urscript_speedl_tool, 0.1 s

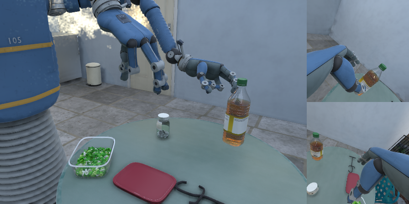R -38 202 717, 9 100 3, 68 -3 -73, 154, tips 26 -15 197, 42 165 199, 11 166 200, -18 64 106. L 305 315 990, 21 45 -87, -97 1 -23, 99, tips 27 -12 198, 42 -137 200, 11 -138 200, -19 -64 106. Camera 1233, 0 36 93, 100 -1 0

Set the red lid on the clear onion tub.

speedl(in_tool([-0.032, 0.027, 0.082, 0.05, -0.18, -0.69]), a=5) # right
rq_move(0) # right
set_thumb([0.000, 0.000, 0.000]) # right
set_index([0.000, 0.000, 0.000]) # right
set_middle([0.000, 0.000, 0.000]) # right
set_ring([0.000, 0.000, 0.000]) # right
speedl(in_tool([-0.036, 0.026, -0.094, 0.20, -0.01, -0.13]), a=5) # left
rq_move(90) # left
set_thumb([0.000, 0.000, 0.000]) # left
set_index([0.000, 0.000, 0.000]) # left
set_middle([0.000, 0.000, 0.000]) # left
set_ring([0.000, 0.000, 0.000]) # left
